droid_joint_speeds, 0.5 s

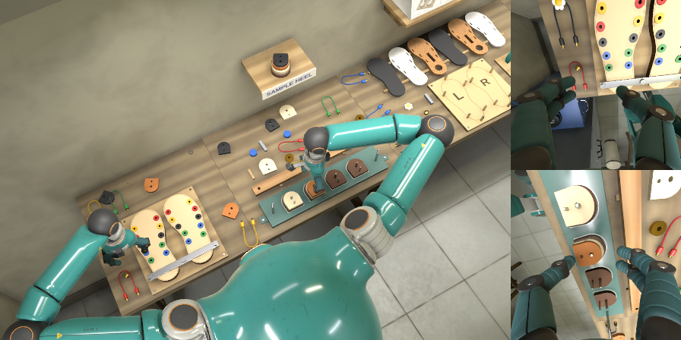R joints 73 90 -56 136 89 -82 76, 353 -274 85, 2 0 -100, 98 -18 2, 60, tips 0 -39 146, 12 38 147, -12 38 147. L joints 96 97 -72 130 -79 82 -45, 373 303 143, 0 0 -100, -18 -98 0, 59, tips 0 39 146, 12 -37 147, -12 -38 147. Torso joints 434. Base. Camera -220 137 1475, 44 -17 -88, -47 -88 -6

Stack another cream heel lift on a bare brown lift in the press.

[0.22, -0.57, -0.06, -0.60, -0.08, -0.27, 1.39, 0.50, 0.000, 0.000, 0.000, 0.000, 0.000, 0.000, 0.000, 0.000, 0.000, 0.00, 0.00, 0.00, 0.00, 0.00, 0.00, 0.00, 0.53, 0.000, 0.000, 0.000, 0.000, 0.000, 0.000, 0.000, 0.000, 0.000, -0.001, 0.000, 0.000, 0.000]
